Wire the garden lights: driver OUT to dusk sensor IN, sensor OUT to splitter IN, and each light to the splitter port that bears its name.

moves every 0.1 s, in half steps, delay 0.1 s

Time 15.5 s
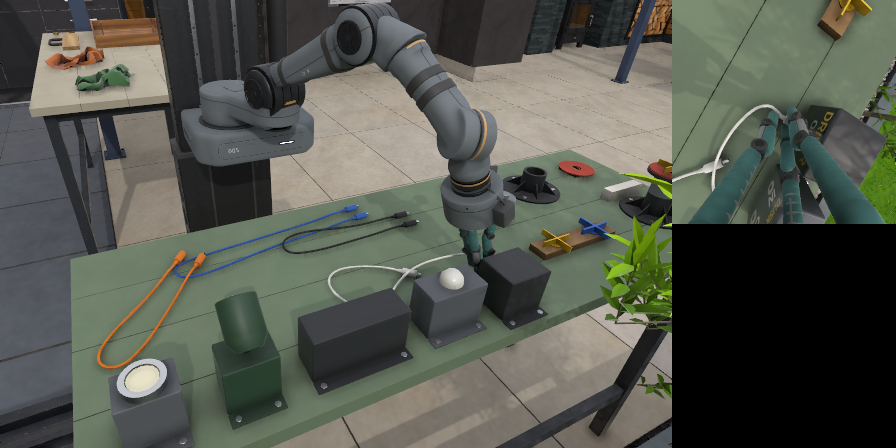C534 R576638426530594516593468517017e515541450

R512500472
R516502467
R515502471
R505502489
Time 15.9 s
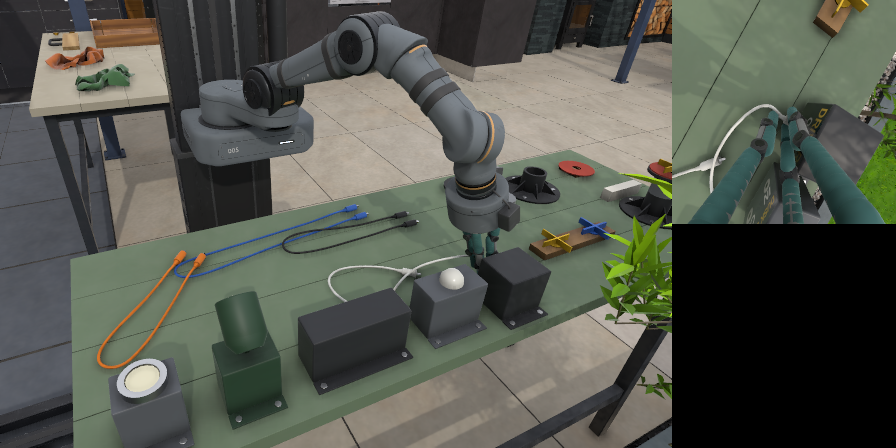C534 R576638424529594517594468516017e516544448

R500502500
R497502503
R497500503
hold
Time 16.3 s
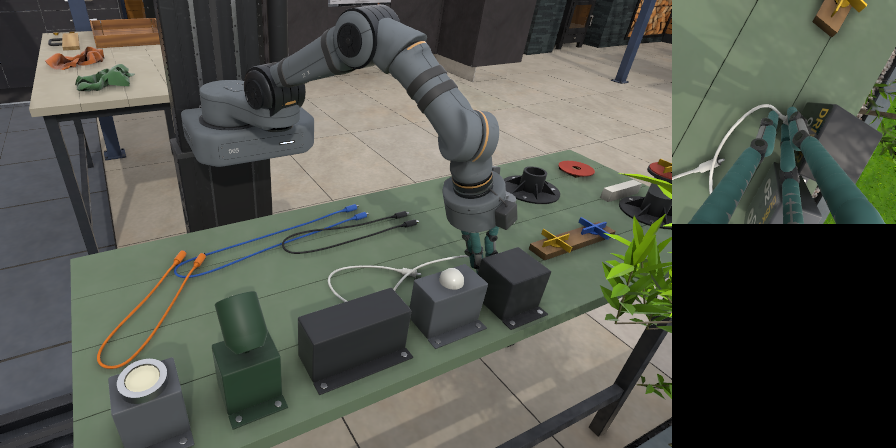C534 R576638424531594514593467516017e515541449

hold
R499500504502500501510
hold
hold
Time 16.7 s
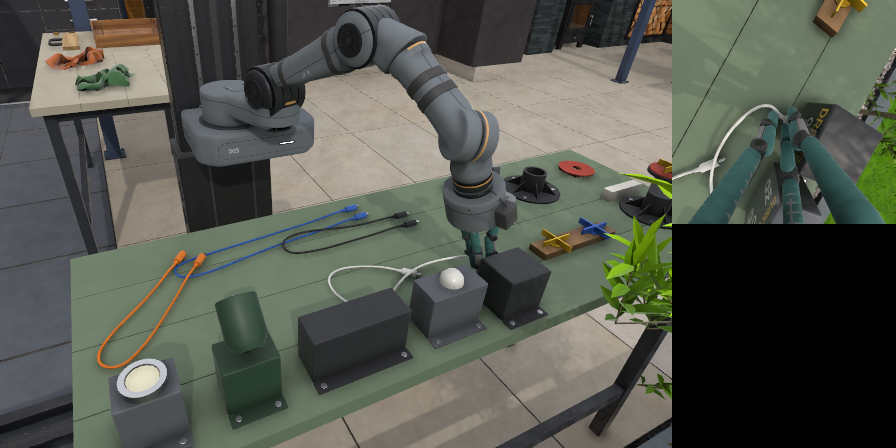C534 R576638425531594515593467516020e515541449

hold
hold
hold
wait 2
R492490506
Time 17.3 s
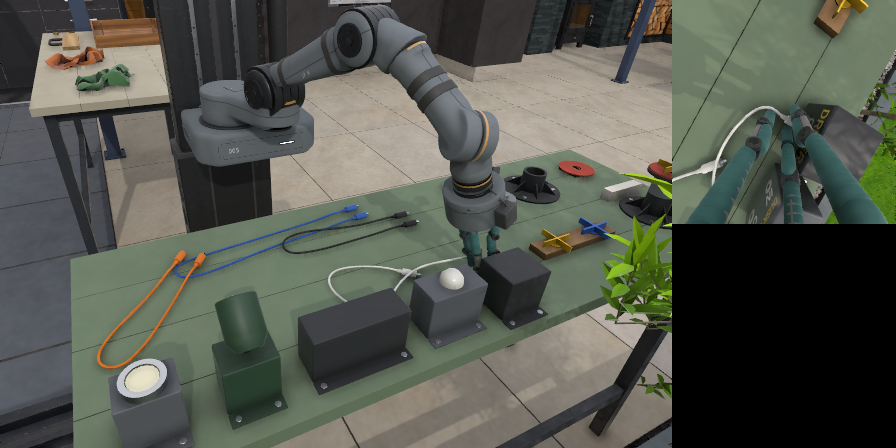C534 R576638425530594515593467516028e515541449

R483478516500496500500
R475466528498484501500
R468462538496468505500
R467472534495446509500
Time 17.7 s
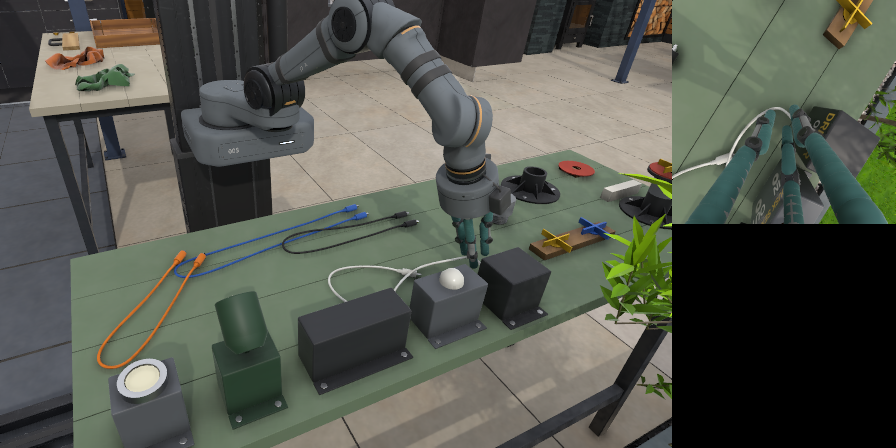C534 R572633429529594516592468524027e513536452

R466484523493428510500
R466494511493420510500
R465496500491420508500
R466498494490420505500
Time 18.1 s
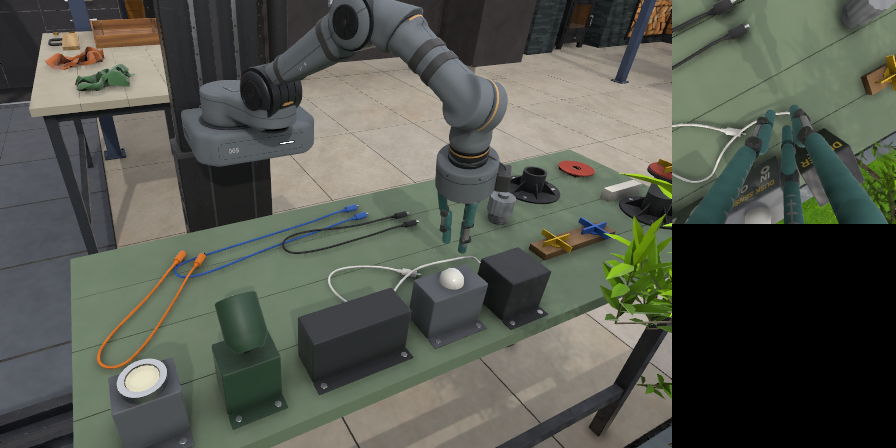C534 R564629433512597522567476570027e513535453

R469500493488420505500
R471500493489420503500
R469500491489420501500
R470502489488420499500
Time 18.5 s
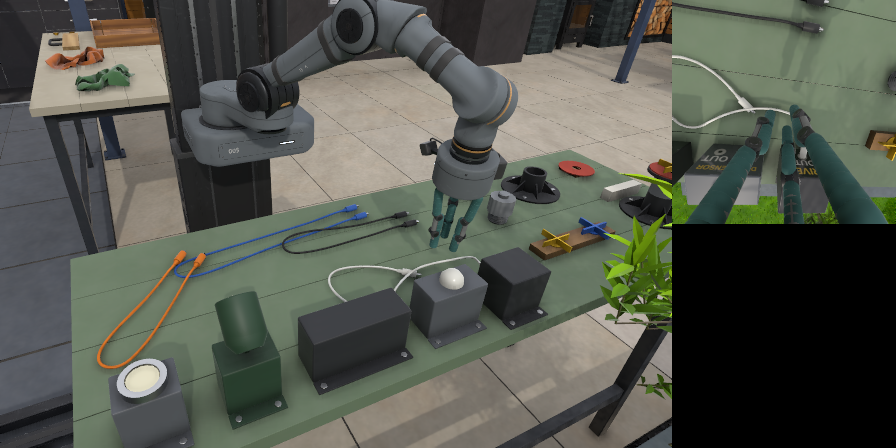C534 R557629432498599516515485598027e514537453

R470504489488420497500
R472506490489420495500
R470508489492422493500
R469512491493428494500
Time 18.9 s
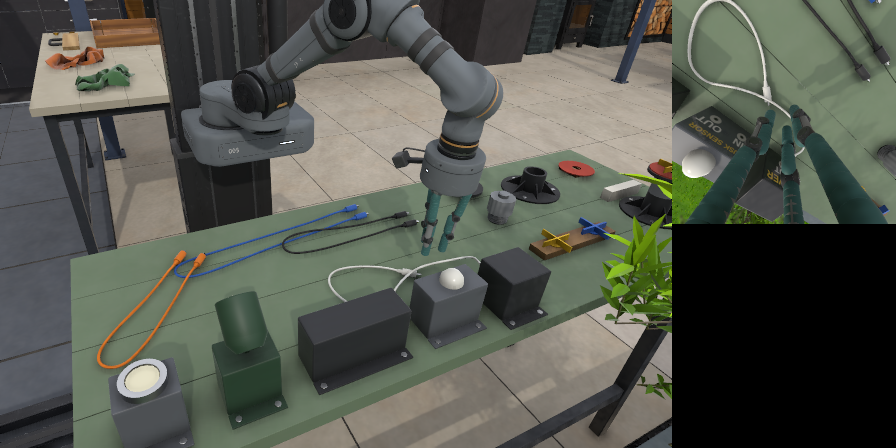C534 R551630429495600505455494589027e511532456

R473516494493436494500
R482516499495454494500
R489514501499472496500
R496508499501488498500
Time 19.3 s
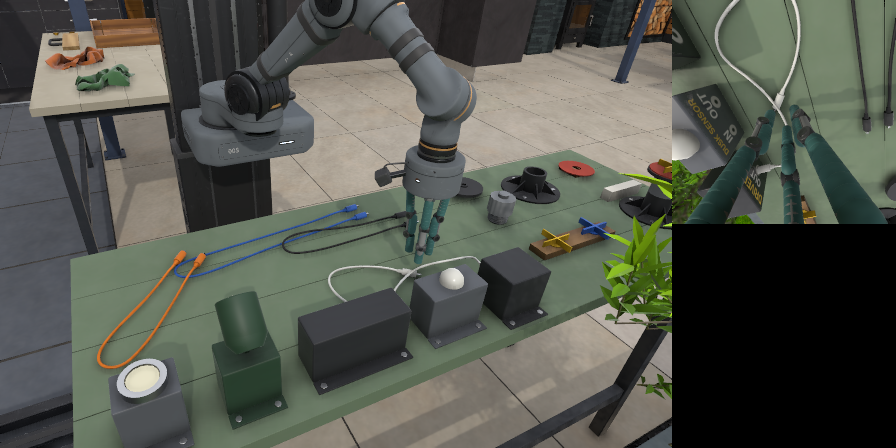C534 R546633428499600499422500562027e505527456

hold
R502500501
hold
hold
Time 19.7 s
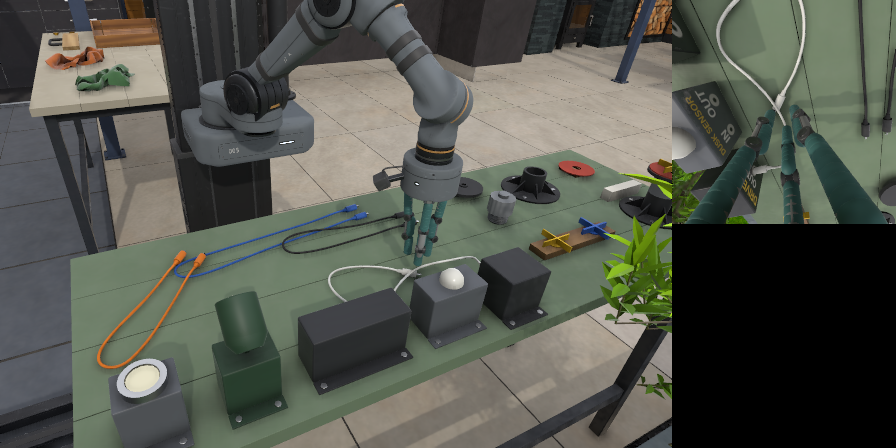C534 R546634428500600500420500560027e504527456

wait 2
R492504500500500500506
R479508500
R465512500
R458516500
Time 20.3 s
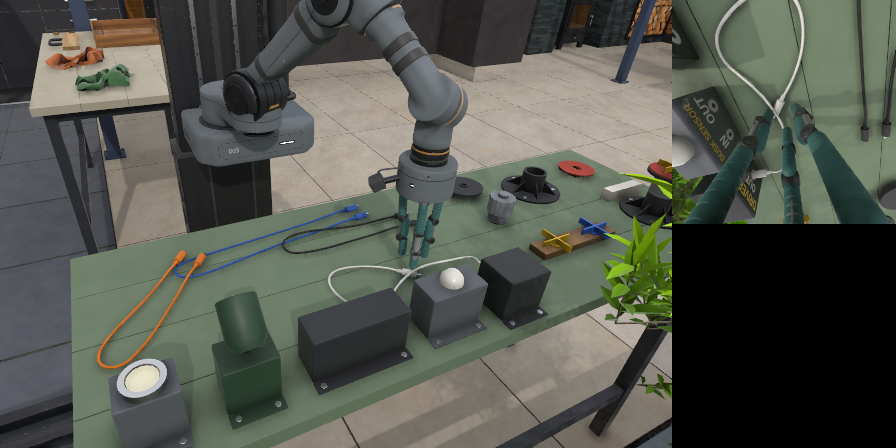C534 R543635428500600500420500560033e503527456

R467516499
R481516501
hold
hold
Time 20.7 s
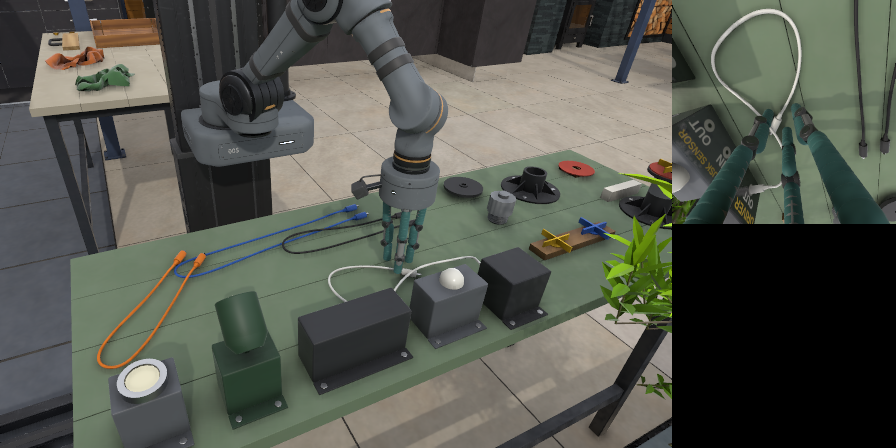C534 R536639428500600500420500560033e500526454

R500500500
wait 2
R500504500
R500508500
R500510500
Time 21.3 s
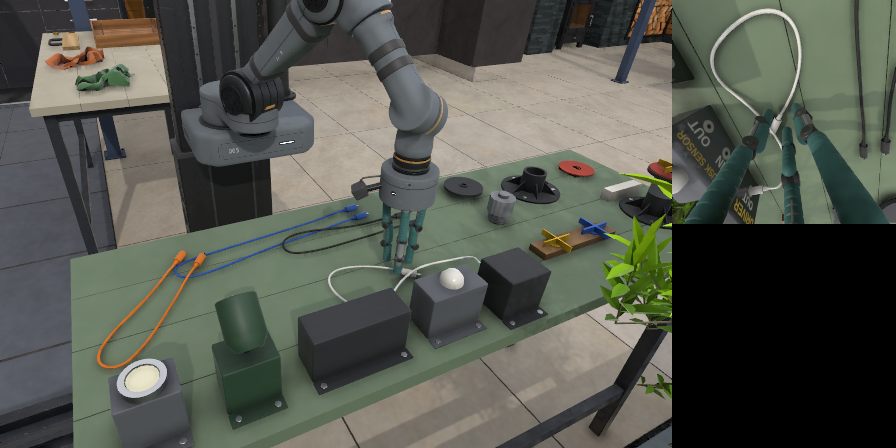C534 R536639428500600500420500560034e500526454

R500510500
R500510500
R500508500
R500508500
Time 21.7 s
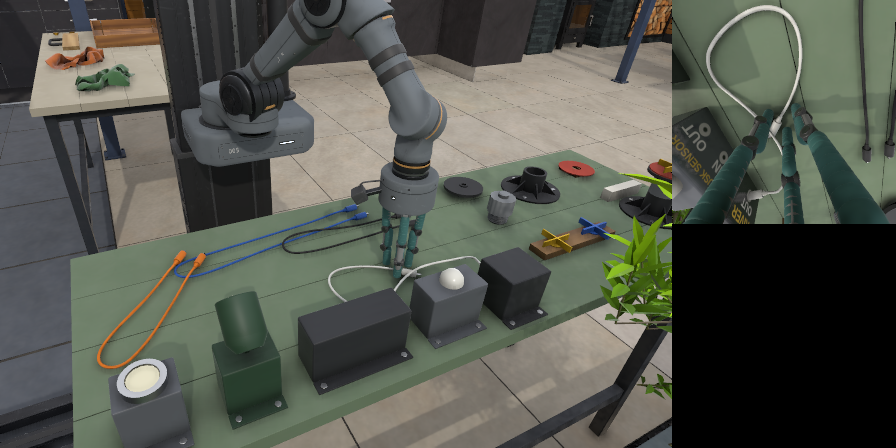C534 R536641428500600500420500560034e501527453

R500506500
R500506500
R502506501
R502506501
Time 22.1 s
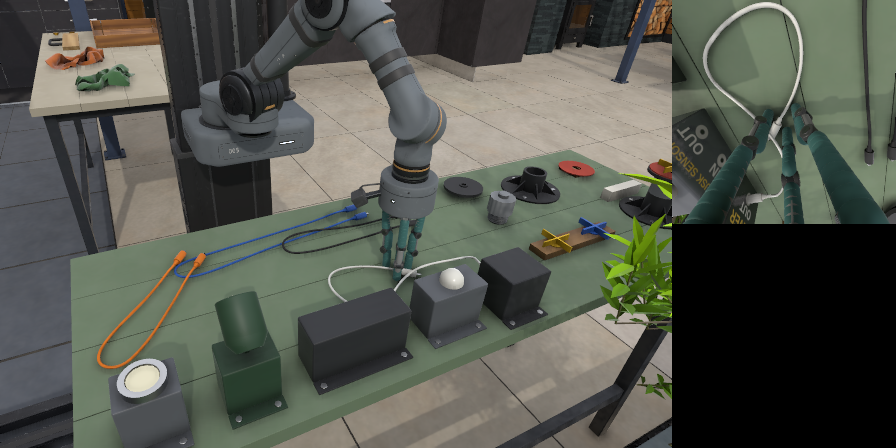C534 R536643428500600500420500560033e502528453

R500500500
hold
hold
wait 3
R507500496
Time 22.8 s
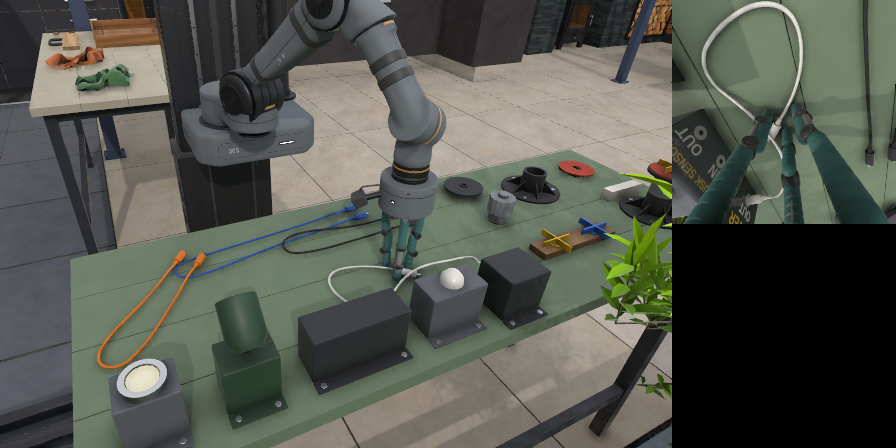C534 R536643428500600500420500560034e502528453

R512500493
R512500493
R511500497
R507500498
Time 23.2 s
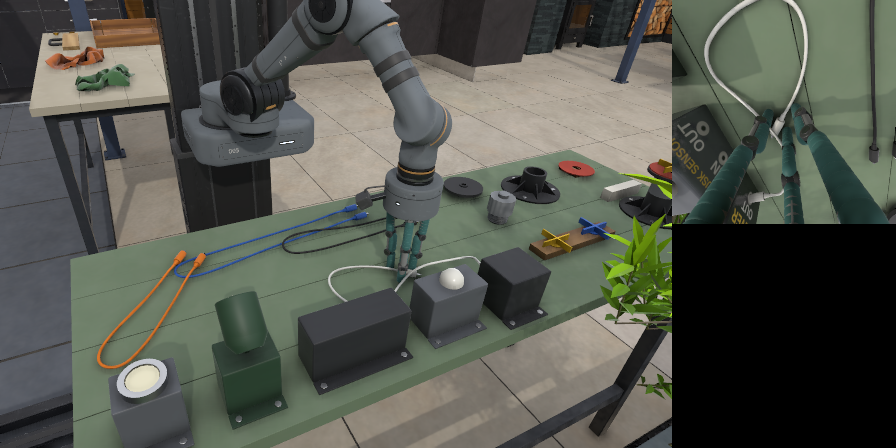C534 R539643427500600500420500560033e503529452

R502500499
hold
hold
hold
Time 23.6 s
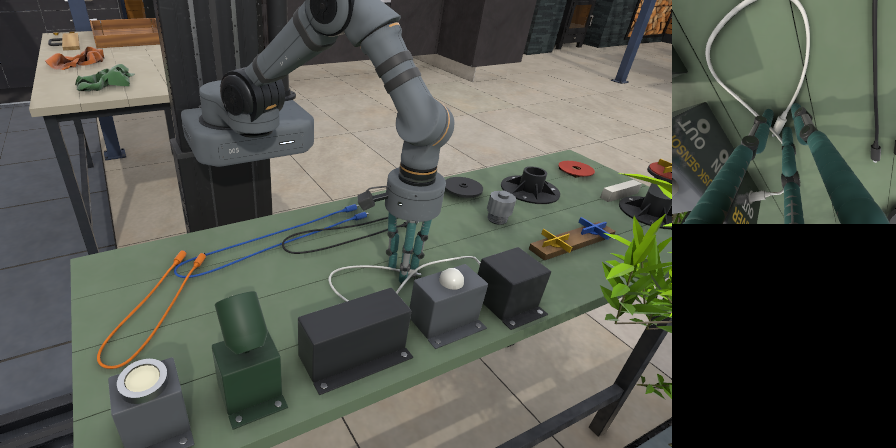C534 R539643427500600500420500560033e504530452

R500500500500500500466
hold
hold
hold
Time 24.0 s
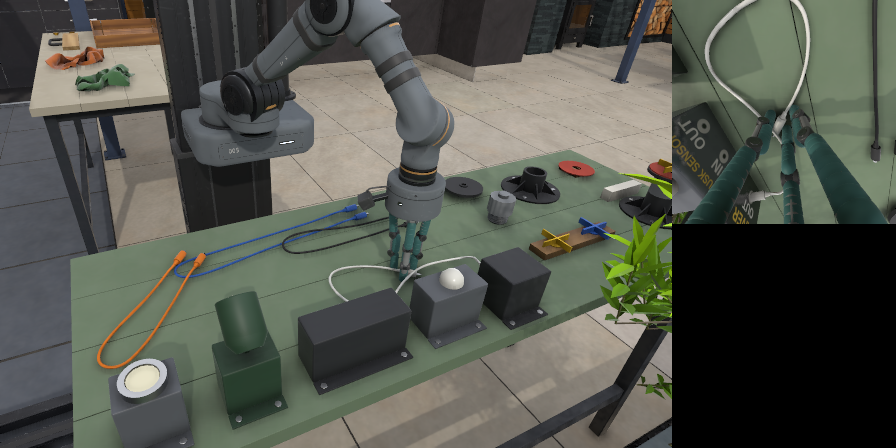C534 R539643427500600500420500560023e504530452

hold
hold
hold
hold
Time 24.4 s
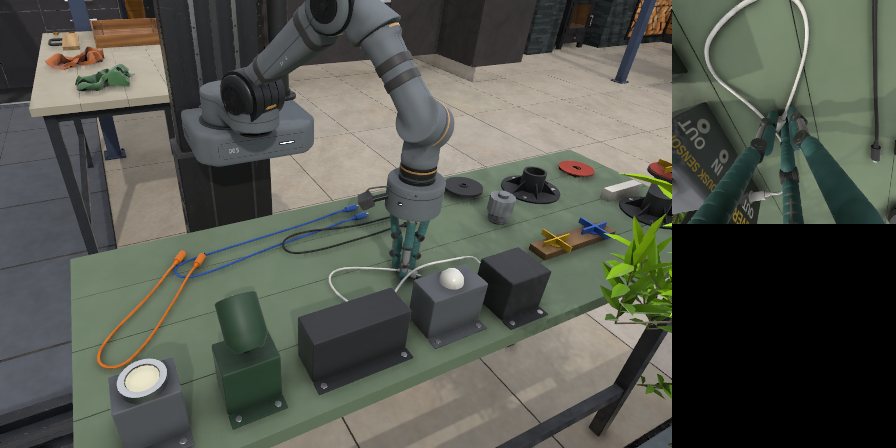C534 R539643427500600500420500560018e504530452

hold
hold
R490500505
R478494510500502500500
R464474515500504500500
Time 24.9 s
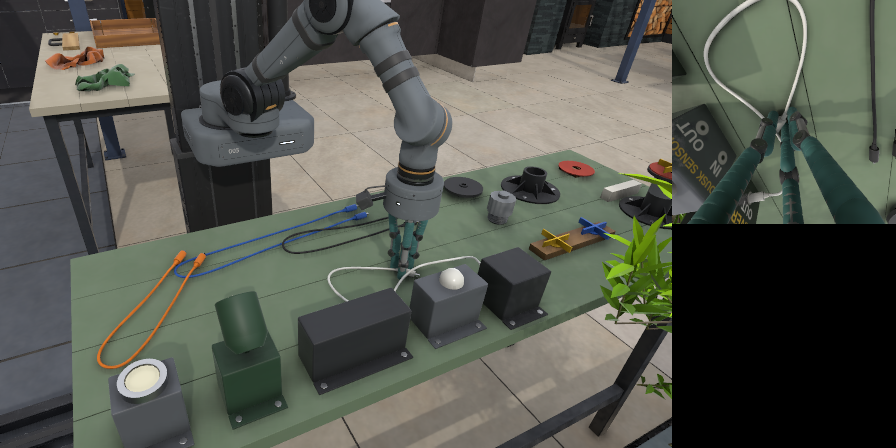C534 R538643428500600500420500560018e503529453

R462452516500508500500
R499438510502530501500
R546438501502554501500
R581466493501566502500
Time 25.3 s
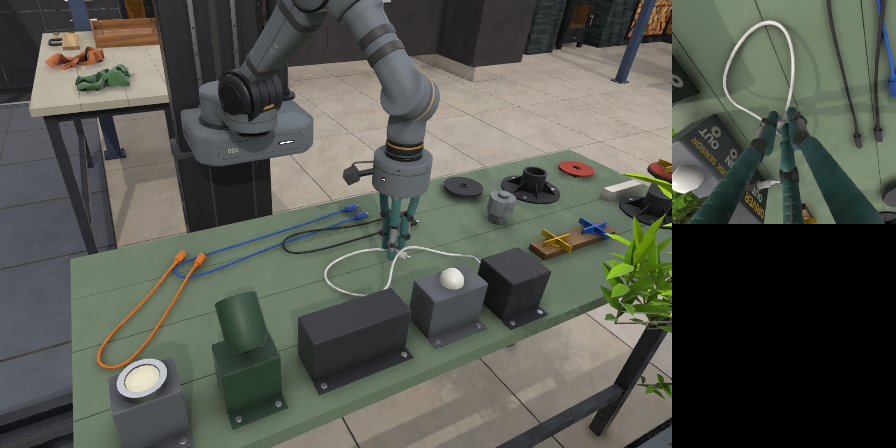C534 R535632430501600500432501573018e496522457

R594496486500568500500
R588518478500560500500
R571526473499546498500
R547526474499526498500
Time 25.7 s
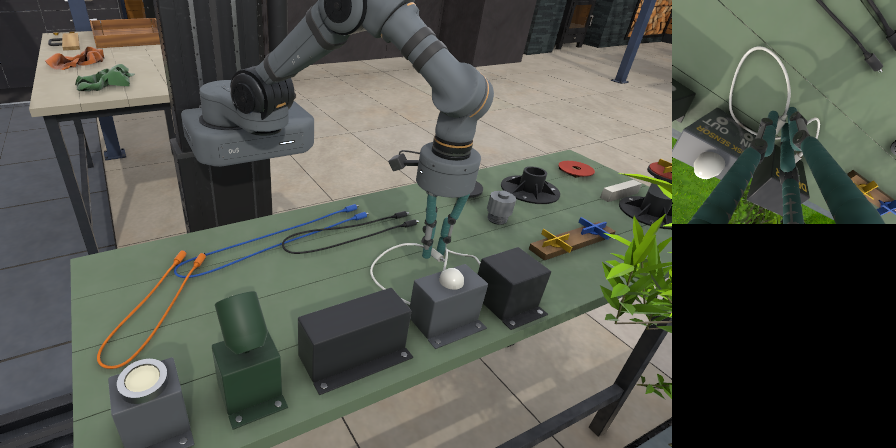C534 R553631426499600501472499596018e509530456

R526518483499510498500
R511508491
R503502497
hold
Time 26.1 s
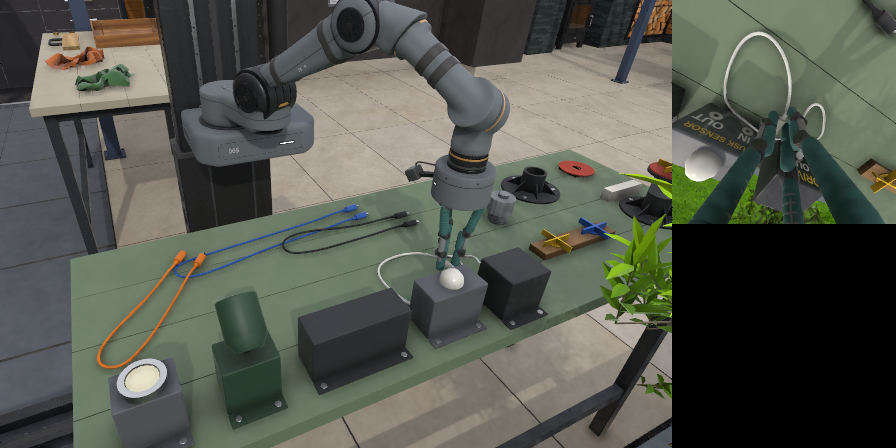C534 R559635423500600500480500598018e514536454

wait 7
R492500500500502500500
R482500499
R469498499
R461498499
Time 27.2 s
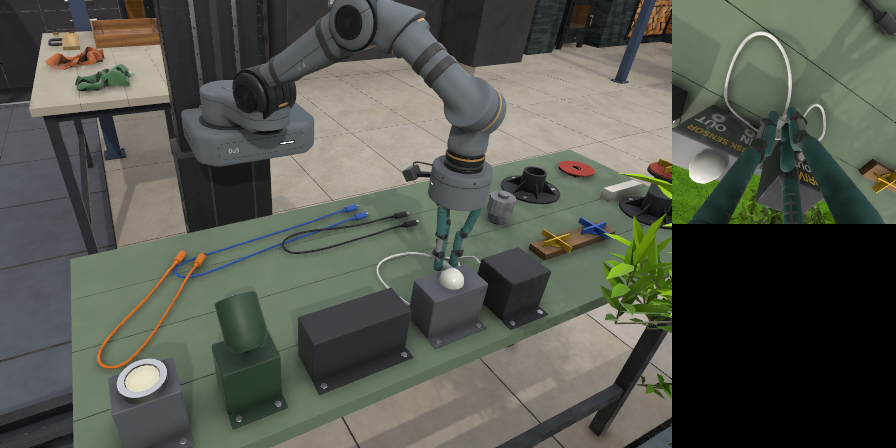C534 R557635423500600500481500598018e513535454

R465498500500502500500
R475498499
R489500501
hold
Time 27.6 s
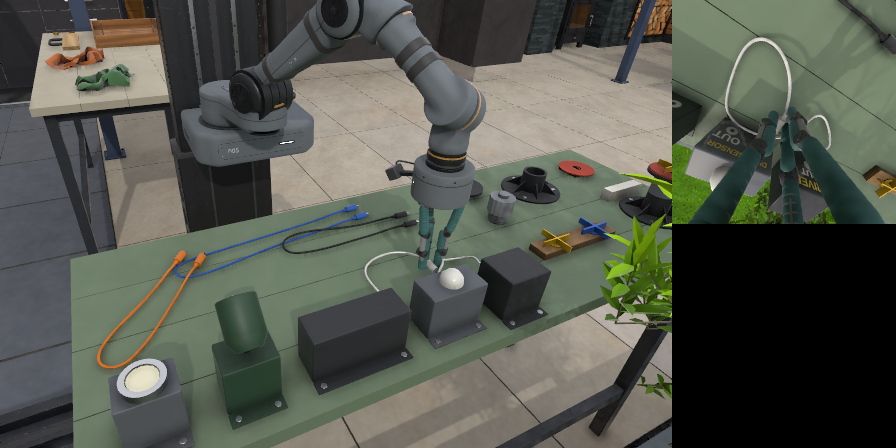C534 R549634423501600500482501598018e508531454

hold
hold
hold
R497494503
R495486509
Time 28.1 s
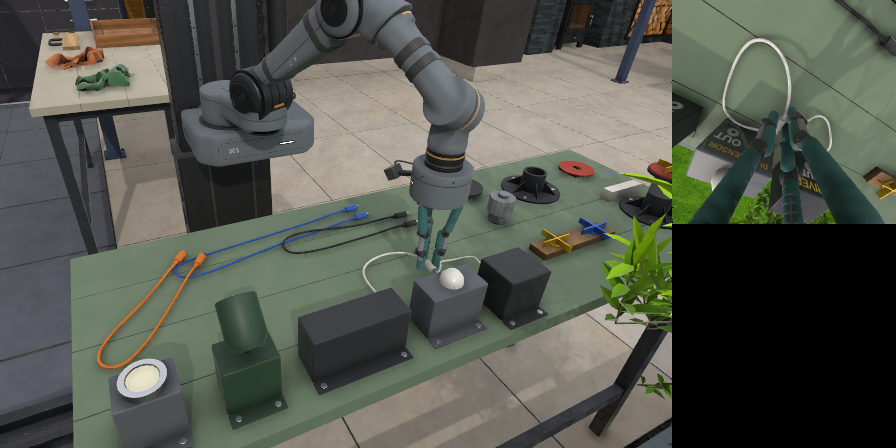C534 R549634423500600500482500598018e508531454

R491474518
R489466524
R490472520
R494484513
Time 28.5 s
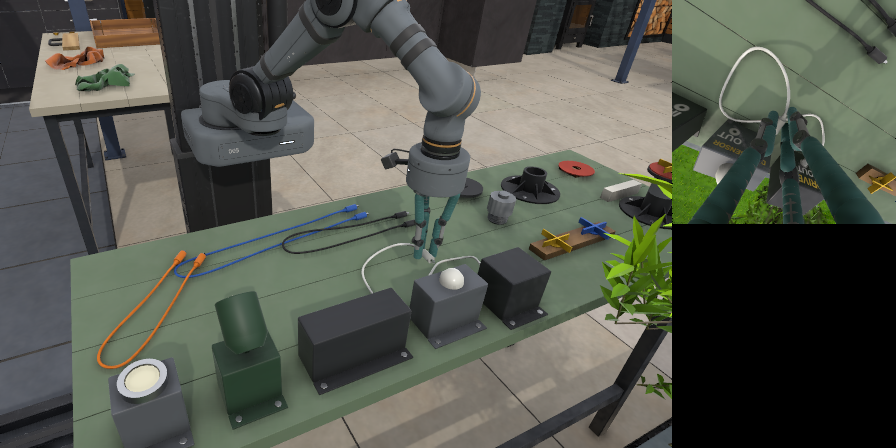C534 R547629426501600499482501598018e505526457

R496494507
hold
R500498500
hold
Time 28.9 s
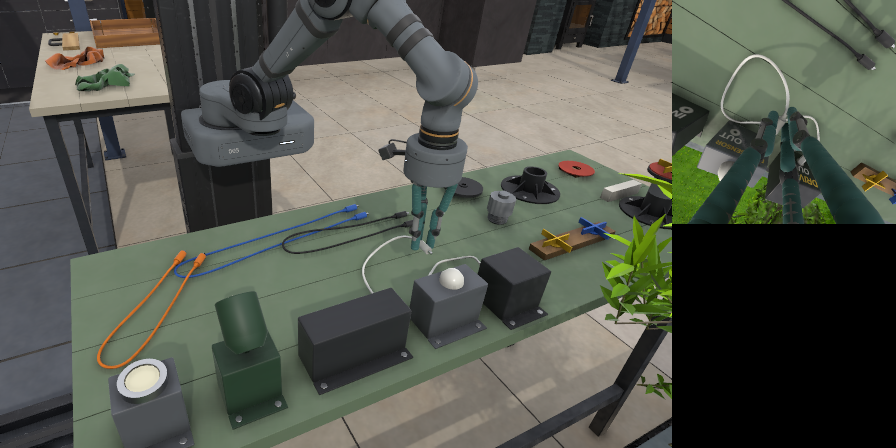C534 R546627428500600500482500598018e504524458

hold
hold
R504508493
R506516485
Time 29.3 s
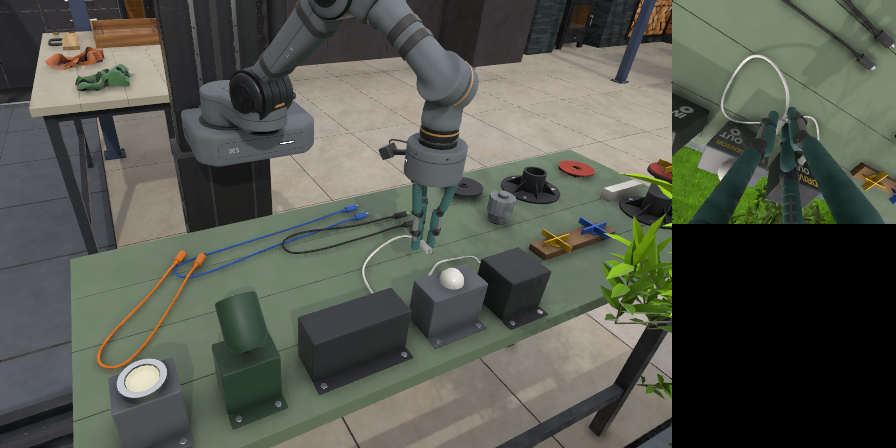C534 R547627428500600500482500598018e504525458

R512526472
R517536463
R520540460
R520536460
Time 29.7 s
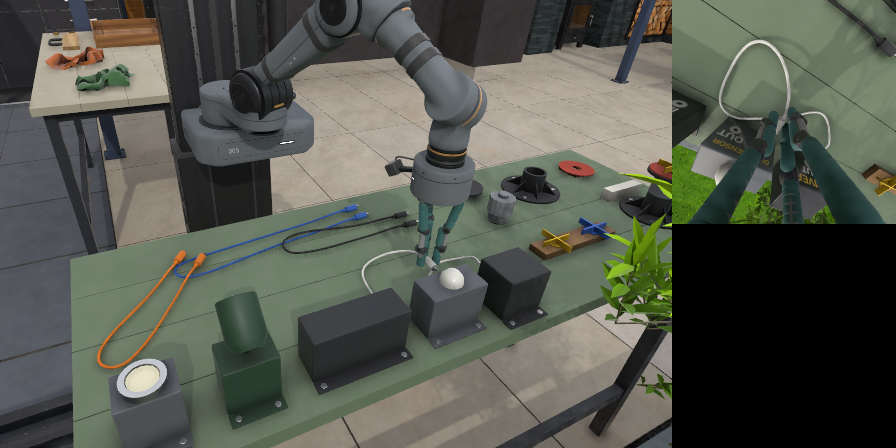C534 R550634422500600500482500598018e507530454

R516522467
R511510476
R508502486
R505500489
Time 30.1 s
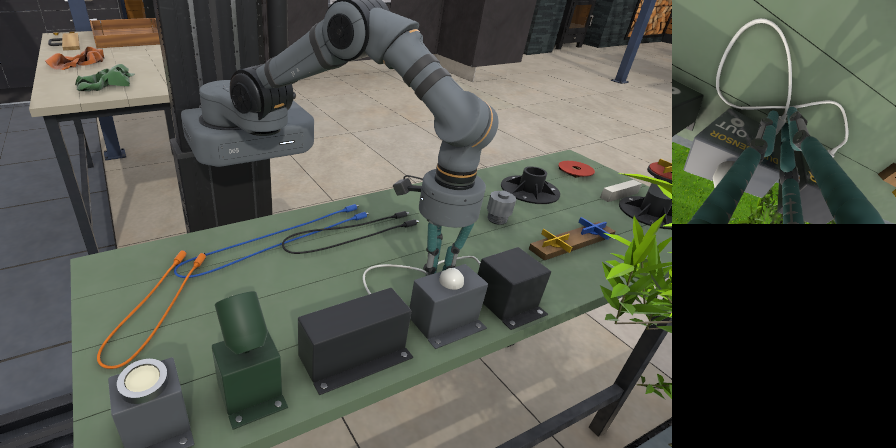C534 R553638415500600500482500598018e511538449

R505498489
R507500483
R511502478
R513502470
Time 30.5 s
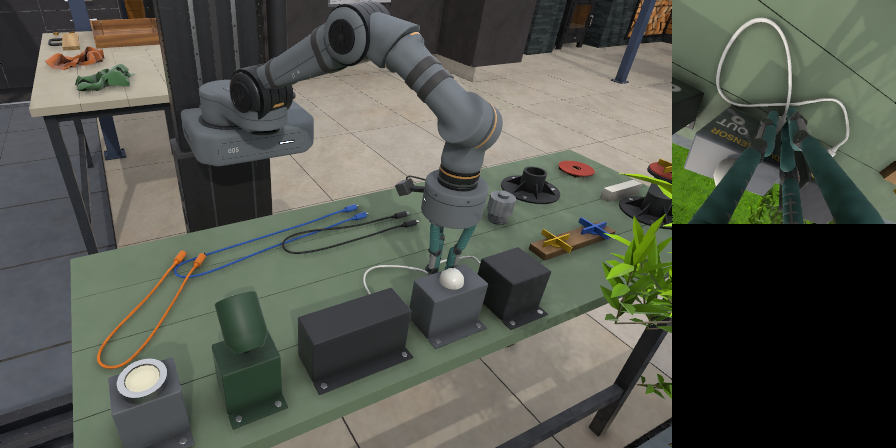C534 R553638415499600501482499598018e512540448

R517502463
R513502470
R505500485
R499500498
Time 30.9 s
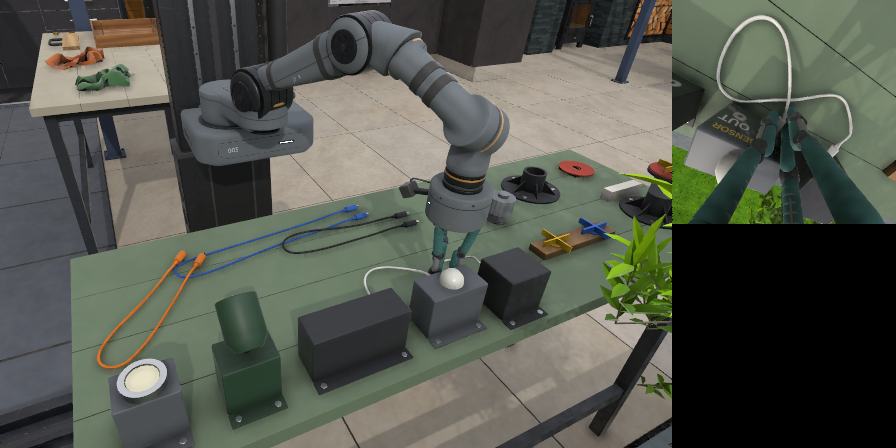C534 R554638413499600502482498598017e513544446

R498500499
R498500499
hold
hold
R502500494
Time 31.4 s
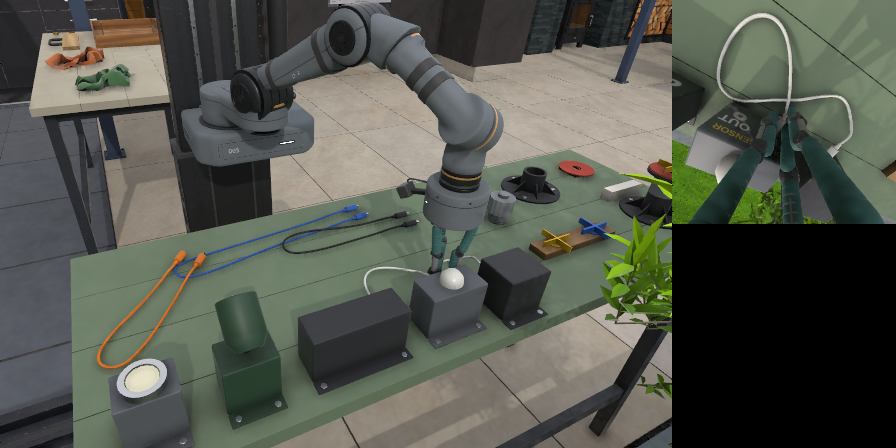C534 R554638413500600500481500598017e512540447

R505500489
R508500481
R512500474
R513500469
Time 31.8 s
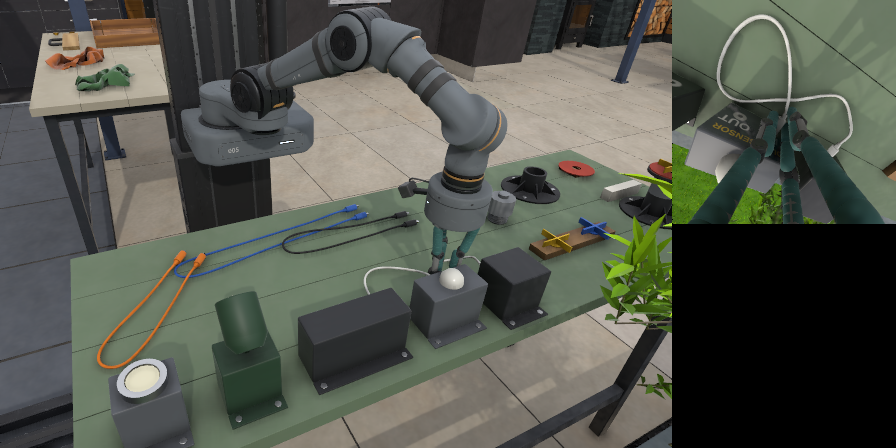C534 R554638413499600502482498598017e513542446

R514502467
R508502481
R501502496
R498502499
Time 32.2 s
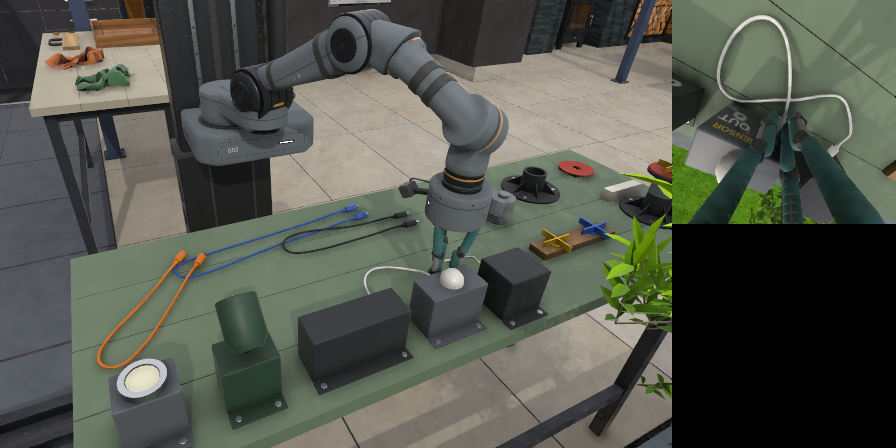C534 R554638413499600501482499598017e513543446

R498500499
hold
hold
R498500499500500500510
hold
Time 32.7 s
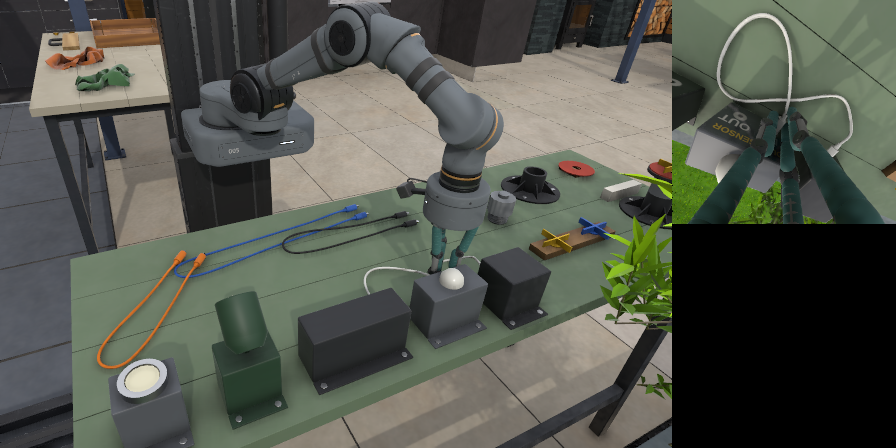C534 R554638413501600500481500598017e512540447

hold
hold
hold
hold
R497490510
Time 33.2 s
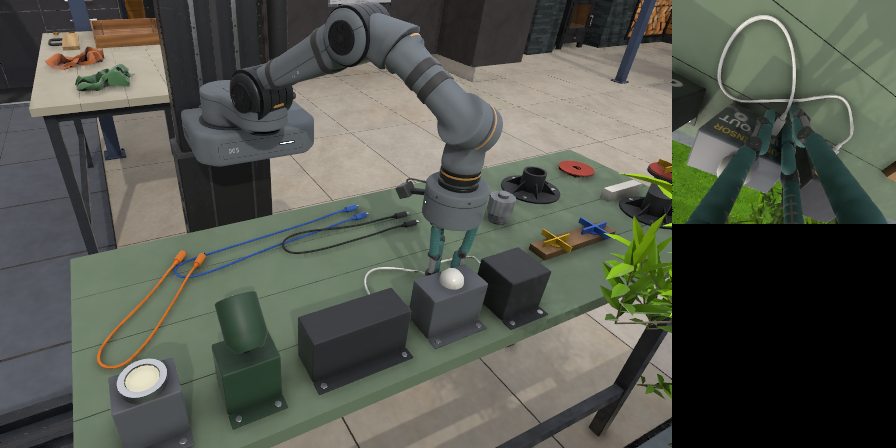C534 R554638413501600500481500598027e511540447

R491476522
R481462549
R476458574500496500500
R487470600500492500500
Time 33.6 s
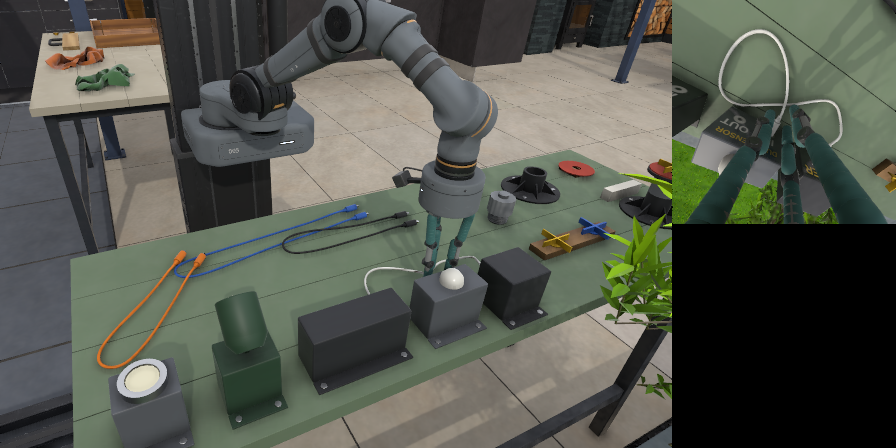C534 R552633419501600500481500598027e509533451

R502486620501490502500
R514498629501488502500
R516502628501488502500
R514510617501490502500
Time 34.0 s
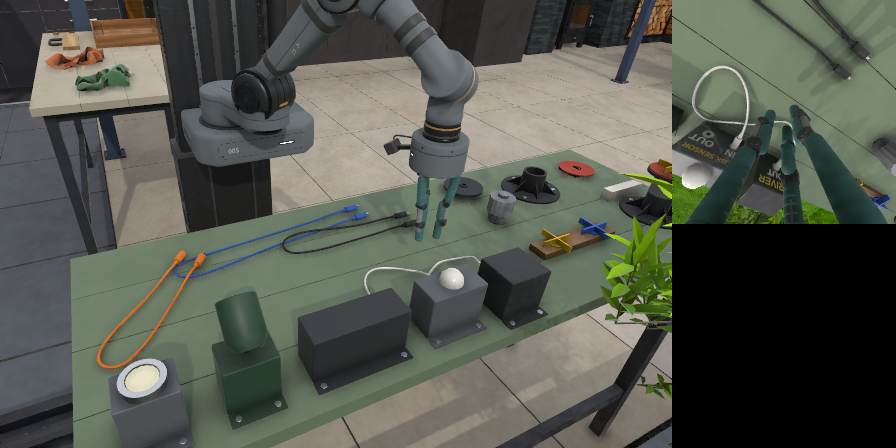C534 R551629443501600499474501597027e506522466

R512518600502492501500
R509522567502494501500
R504522535
R500514513
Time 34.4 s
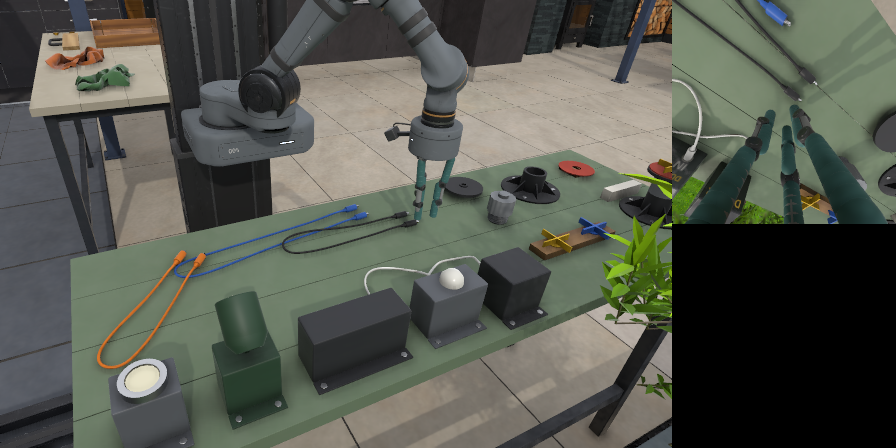C534 R553632465500600499468501595027e510520478

hold
hold
hold
hold
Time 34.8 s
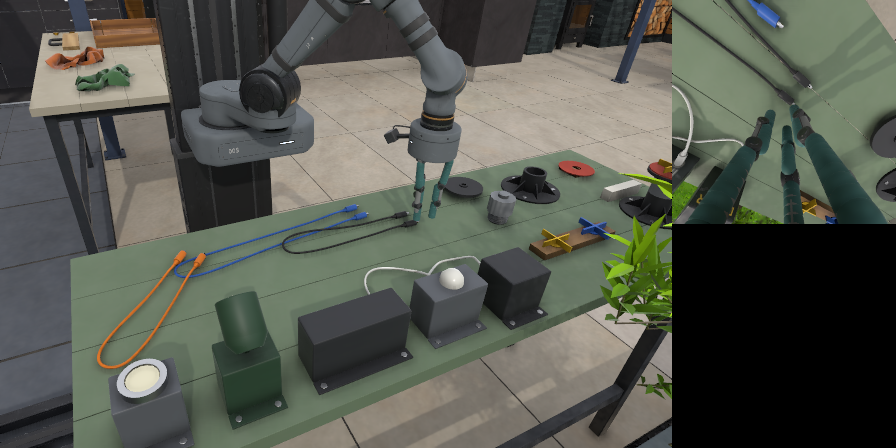C534 R553634466500600500468500595027e511521478

hold
hold
R491504502500500500507
R479510502
R467520505
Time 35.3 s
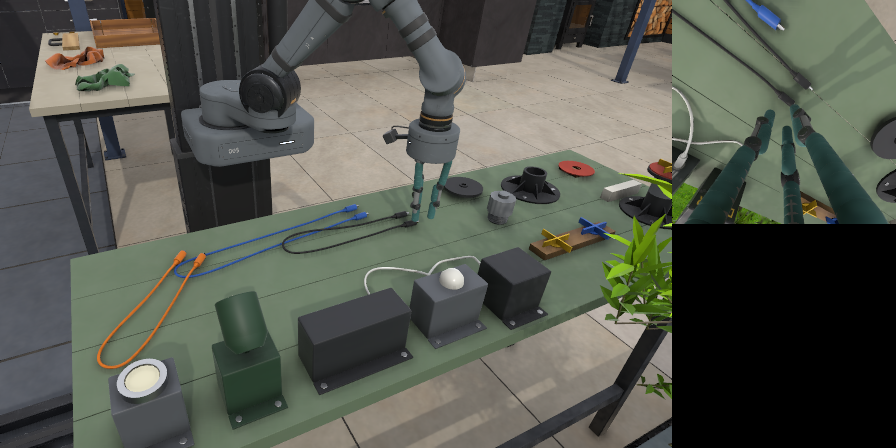C534 R552635467500600500468500595031e511520478

R463528506500502500500
R474532503
R491530502
R500522500
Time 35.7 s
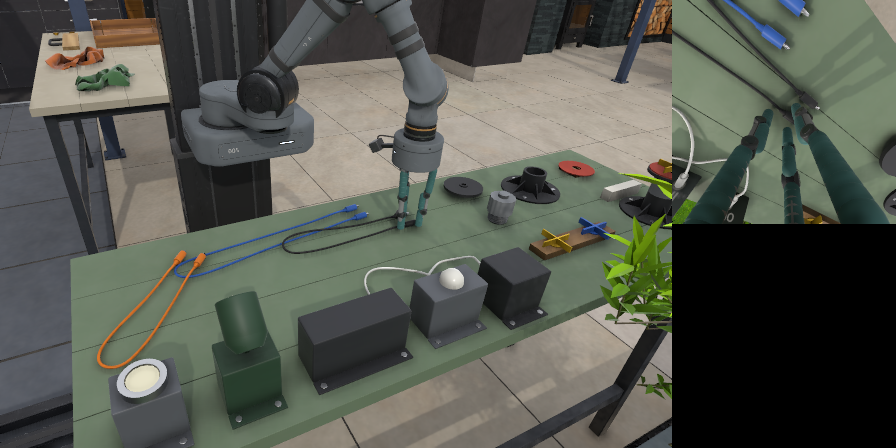C534 R546641467500600500469500595034e510520477

R502514501
hold
hold
R502504499500500500466
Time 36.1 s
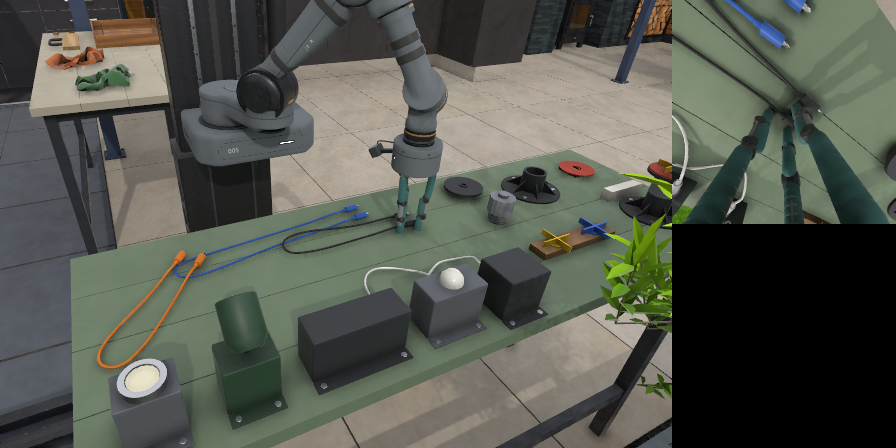C534 R546643467500600500469500595034e512522477

hold
hold
hold
R501502498
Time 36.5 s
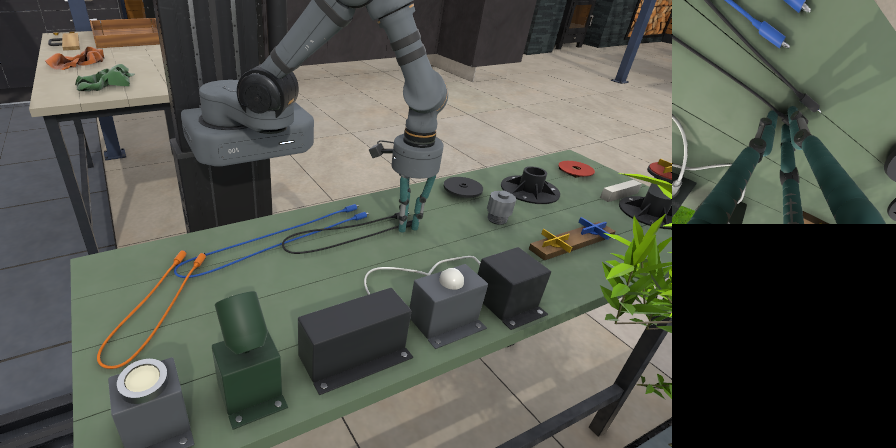C534 R546643467500600500469500595020e512522477

hold
hold
hold
R501486498
